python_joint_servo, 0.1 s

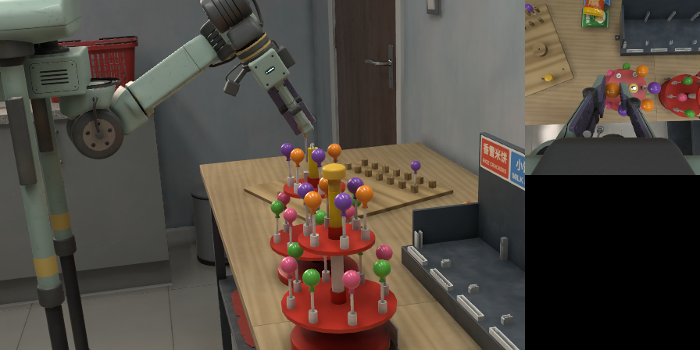R joints -13 118 70 106 87 102 86, 621 -319 281, 50 -2 -87, -3 -100 0, 22. Torso joints 620. Base. Camera 358 -1520 544, 14 95 -28, 98 -17 -6
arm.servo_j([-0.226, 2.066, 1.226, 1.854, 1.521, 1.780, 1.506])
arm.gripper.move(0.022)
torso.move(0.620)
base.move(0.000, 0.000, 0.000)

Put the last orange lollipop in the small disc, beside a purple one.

arm.servo_j([-0.216, 2.065, 1.247, 1.853, 1.521, 1.787, 1.510])
arm.gripper.move(0.018)
